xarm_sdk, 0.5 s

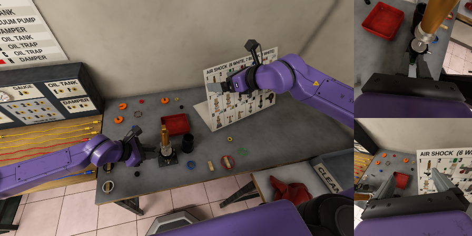R 517 -266 288, 71 34 -62, 43 -90 0, 94. L 398 17 84, 16 -68 -72, -97 -23 0, 22. Base. Camera 122 -16 651, 59 -13 -80, -22 -98 0
right.set_servo_cartesian([517.0, -266.0, 288.0, -179.7, -52.0, 25.0])
right.set_gripper_position(850)
left.set_servo_cartesian([397.9, 16.7, 83.9, 179.8, -43.9, -76.3])
left.set_gripper_position(200)
base.move(0.0, 0.0, 0.0)

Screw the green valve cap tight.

right.set_servo_cartesian([517.1, -266.1, 288.2, -179.7, -52.0, 25.0])
left.set_servo_cartesian([399.2, 15.8, 87.6, 179.7, -45.3, -43.4])
base.move(-0.1, 0.0, 0.0)
